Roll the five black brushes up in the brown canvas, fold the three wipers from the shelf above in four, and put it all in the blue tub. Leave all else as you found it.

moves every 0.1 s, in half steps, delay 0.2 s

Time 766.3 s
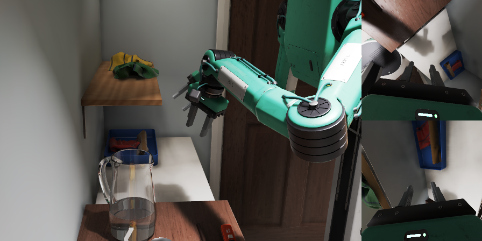C517 R501591601422562492561579507048e610602653 L514589517477593528428464560044e566554418

R502458500e498460500 L502458500e500460500
R502456500e496460500 L502456500e500458500
R502460500e498460500 L504460502e500460500
R502458500e498460500 L502460502e500460502
R502458500e498460498 L502456500e500460500
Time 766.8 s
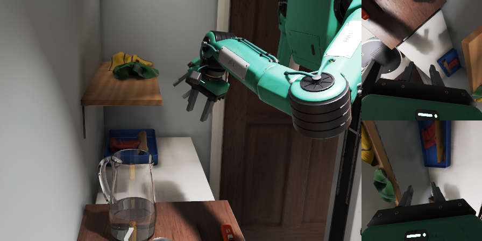C517 R501580601422562492561579507048e610591653 L514578516477593528428464560044e566543418

R502458500e498460498 L502458500e500460500
R502460500e498460500 L504460500e500460500
R502460500e498460500 L502460500e500460500
R502456500e498460500 L502456500e500458500
R502456500e498460500 L502456500e500460500
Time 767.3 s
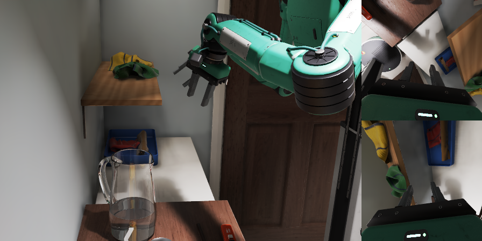C517 R501569601422562492561579507048e610580653 L515567517477593528428464560044e566532418

R502458500e500458500 L502458500e500460500
R502458502e498458500 L502458500e500458500
R502458502e498460500 L502458502e498458500
R502464500e502460500 L502464502e500462500
R502474500e506462499 L502474500e504468500
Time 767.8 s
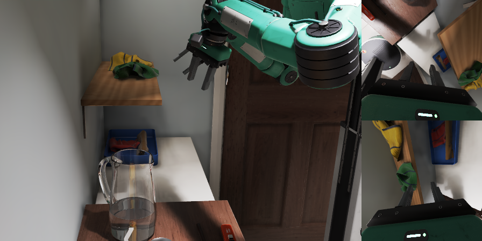C517 R501557601422562492561579507048e610568653 L514555516477593528428464560044e566520418

R504486500e504478498 L504486500e504482500
hold
L502496500
hold
hold
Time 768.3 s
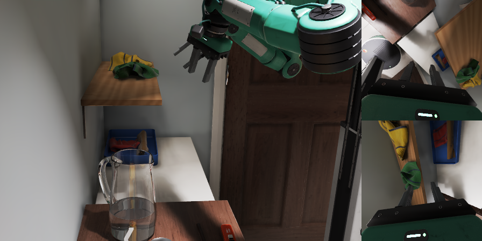C517 R501553601422562492561579507048e612561653 L515551517477593528428464560044e567513418

R502496500
R502498502 L500496504500502502500
R500500504 L493494507502506502500
R495504505 L486492514506510503500
R491508509 L479490522507514505500
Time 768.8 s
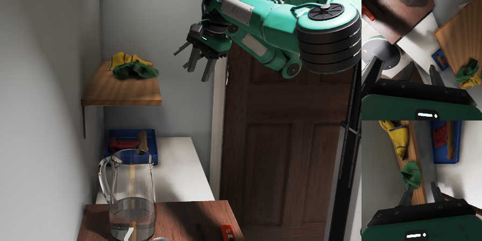C517 R501553601422562492561579507048e612561653 L514550517477593529430463561044e566513418

R488512513500500498500 L475488527509520507500
R486512514 L468486534513524508500
R484514514 L461484538513526508497
R484516514498500498500 L459482537513528510500
R484514516 L461482538515528510500
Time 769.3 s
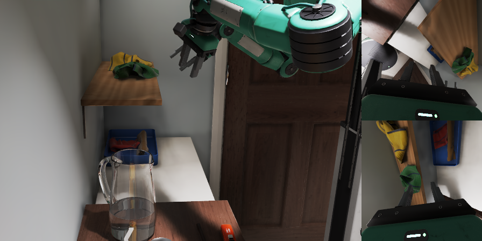C517 R497556604422563492562578507048e610560655 L506548524478588541443454568044e563513420

R484514514 L461484538515526510500
R484514512 L461486538513526510500
R486512512500500498500 L461490538513526512500
R487510511 L461494538514524514500
R487508509 L463498538514522516500
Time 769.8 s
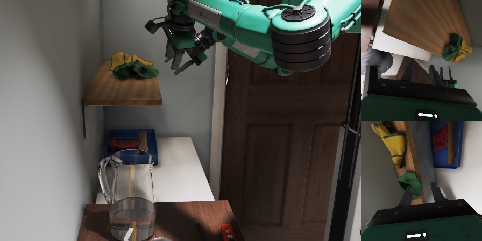C517 R492561607423563491563577507048e609559657 L495544535484580557467441574041e557514427

R489506505 L463502538514520516500
R492504503 L461506538516520518500
R492504503 L461508538518520520500
R490504503 L463510538516520520500
R490504501 L463510540514520518500
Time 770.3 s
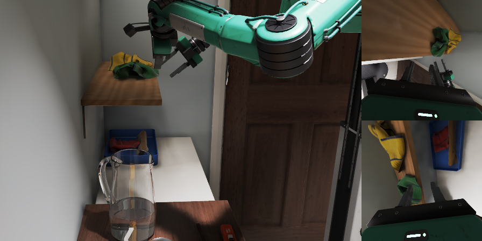C517 R488564609424564491564577507048e606558658 L483545546486569571492427568041e552519435

R488504501 L463512540514518518500
R486504502 L465514542514516516500
R484502500 L467516544511512513500
R482500498e479506487 L471516545507508511500
R482500498 L477516542505506507500
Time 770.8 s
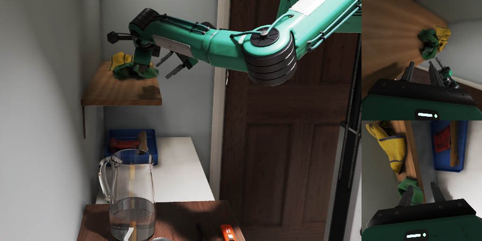C517 R484565610424564491564577507048e604558658 L473549557490556582515419557041e548525448

R486500498 L482514534504504504500
R490498499 L489512525
R494498497 L496508516
hold
hold
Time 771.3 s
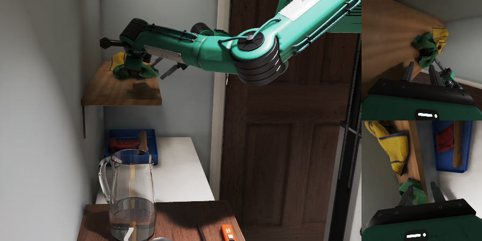C517 R479566610424564491564577507048e600559657 L467554567491553584521418554041e544528461

L502496498
hold
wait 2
L502498496
hold
hold
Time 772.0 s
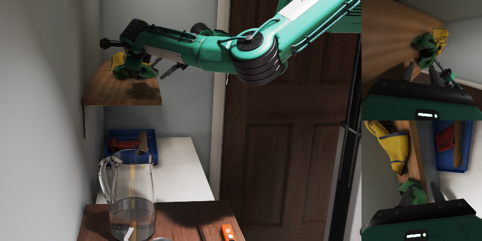C517 R479566609424564491564577507048e599559656 L467554567491553584521418554041e544528461

L504496498
hold
hold
R502510498 L502498498
R502522498
R502518500
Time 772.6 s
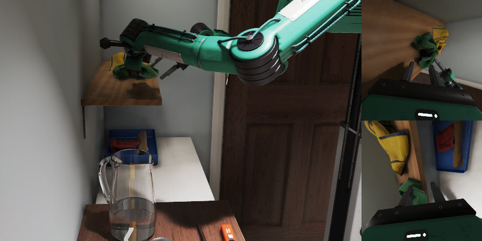C517 R479566609424564491564577507048e599559656 L467554567491553584521418554041e544528461

hold
hold
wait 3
R502496496
hold
hold
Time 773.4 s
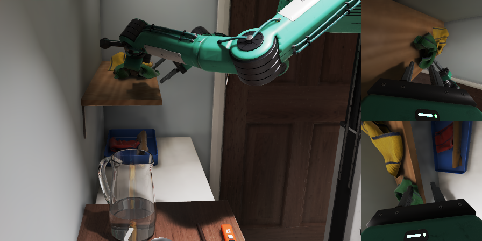C517 R479569610424564491564577507048e600559656 L467554567491553584521418554041e544528461

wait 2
R504500500
hold
R502500498
R502500498
hold
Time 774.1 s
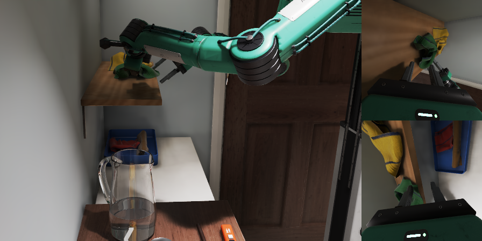C517 R479570609424564491564577507048e601559656 L467554567491553584521418554041e544528461

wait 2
R504496498500500500497
R506496499500500500496
R506494499
R506494501500500500496
R508494501
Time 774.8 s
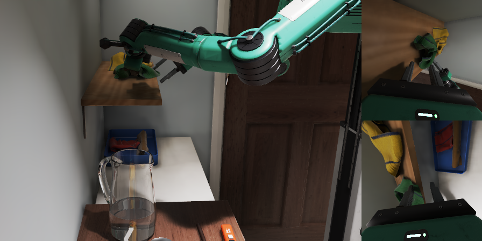C517 R480570609424564491564577507044e601559656 L467554567491553584521418554041e544528461

R508496499500500500496
R506494499
R504494498500500500496
R504494498
R504492498500500500496
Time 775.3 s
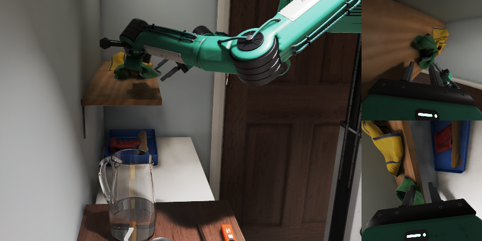C517 R481569610424564491564577507037e602559657 L467554567491553584521418554041e544528461

R504492498
R504492498500500500496
R502492498
R502490500502500500496
R500488500
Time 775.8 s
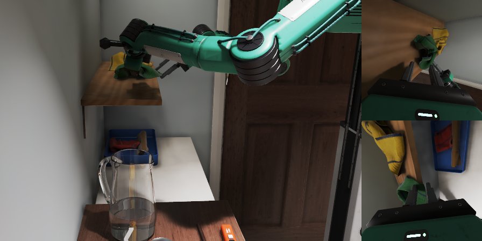C517 R481567610424564491564577507025e601559657 L467554567491553584521418554041e544528461

R500488498500500500496
R500490498
R502490498500500500496
hold
R502496498500500500497
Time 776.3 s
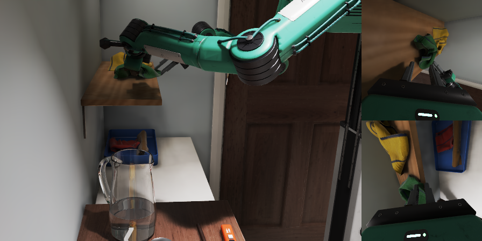C517 R481565610424564492564577507017e600559657 L467554567491553584521418554041e544528461

R502498498
R502498498500500502497
hold
R504500498500500500497
hold
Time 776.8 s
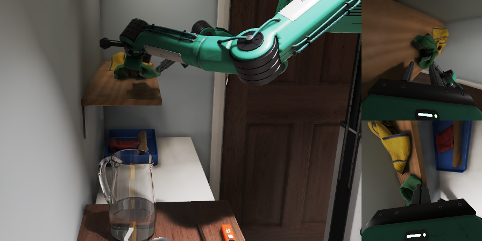C517 R481564610424564492564577507003e600559657 L467554567491553584521418554041e544528461

hold
L503502506500500500507
L502506516500500500515
R502502500500500498505 L503508527
L502510532e491498527
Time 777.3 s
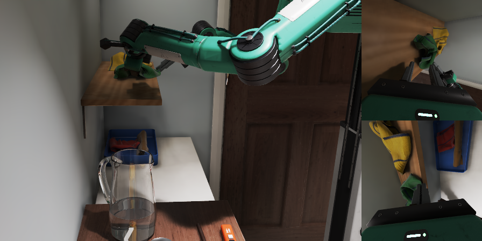C517 R481564609423563492563577507002e600559657 L467554568491553584521418554051e544528462

L502510538e488496531
L500506538
R502502498 L500502538
L498500536500500500496
L499500528
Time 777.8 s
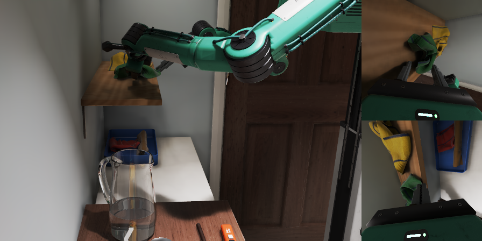C517 R481564610423564492563577507002e600559657 L467557578491553584521418554056e542528469

L500500516500500500496
L500500504
L498502496500500500496
L499502492
L501502492500500502496
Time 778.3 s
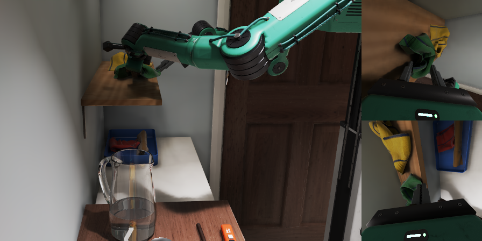C517 R481564610423564492563577507002e600559657 L466558583492553584521418554043e540528475

L501502492
L501502492500500500496
L501500492
L501500494500500500496
hold
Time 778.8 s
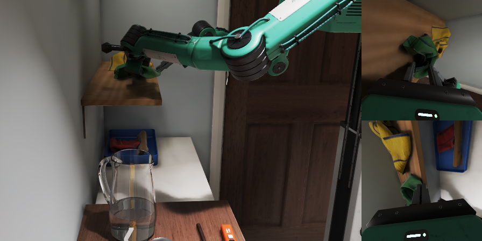C517 R481564610423564492563577507002e600559657 L465559582491553584521418554035e541528474

L502498498500500500496
hold
L502496498500500500496
hold
L502498498500500500496
